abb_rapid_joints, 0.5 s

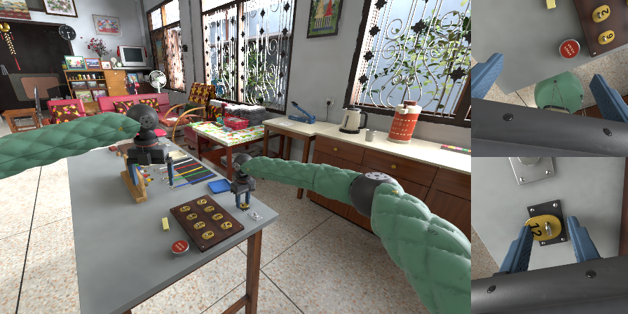R joints 85 15 -97 60 -91 80 8, 983 -24 22, 0 -1 -100, -61 79 -1, 45. L joints 95 53 -84 105 -85 98 -127, 764 282 268, 0 0 -100, 0 -100 0, 110. Torso joints 584. Camera 158 4 619, 92 1 -40, 1 -100 0
T_ROB_R: MoveAbsJ [85.1,15.3,-97.0,60.5,-90.8,80.0,7.8], vmax, fine, tool0;
T_ROB_R: g_MoveTo 45.0;
T_ROB_L: MoveAbsJ [94.8,52.8,-84.1,105.4,-85.1,98.4,-126.9], vmax, fine, tool0;
T_ROB_L: g_MoveTo 110.0;
Set_torso [584.2];

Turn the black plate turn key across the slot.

T_ROB_R: MoveAbsJ [85.0,15.4,-96.8,60.3,-90.7,80.0,7.1], vmax, fine, tool0;
T_ROB_R: g_MoveTo 8.2;
